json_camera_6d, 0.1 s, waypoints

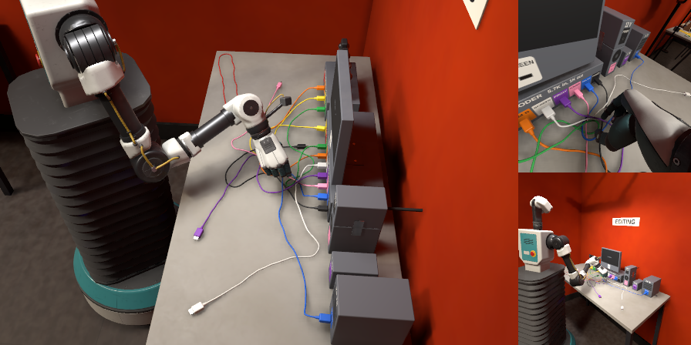R 78 -9 1398, 32 52 80, 32 73 -60, 11, tips 16 27 123, 16 63 124, 6 44 73, -10 40 65, -21 39 59. Base. Camera 1089, 0 -68 -73
{"arm": {"position": [0.078, -0.009, 1.398], "rotation": [0.892, -0.448, -0.064, 0.324, 0.731, -0.601], "gripper": 0.011, "thumb": [0.016, 0.027, 0.123], "index": [0.016, 0.063, 0.124], "middle": [0.006, 0.044, 0.073], "ring": [-0.010, 0.040, 0.065], "little": [-0.021, 0.039, 0.059]}, "base": [0.000, 0.000, 0.000]}

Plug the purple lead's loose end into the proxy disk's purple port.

{"arm": {"position": [0.038, 0.006, 1.385], "rotation": [0.738, -0.573, 0.357, 0.671, 0.567, -0.478], "gripper": 0.017, "thumb": [0.015, 0.024, 0.124], "index": [0.015, 0.070, 0.125], "middle": [0.006, 0.044, 0.075], "ring": [-0.010, 0.040, 0.066], "little": [-0.021, 0.039, 0.060]}, "base": [0.000, 0.000, 0.000]}
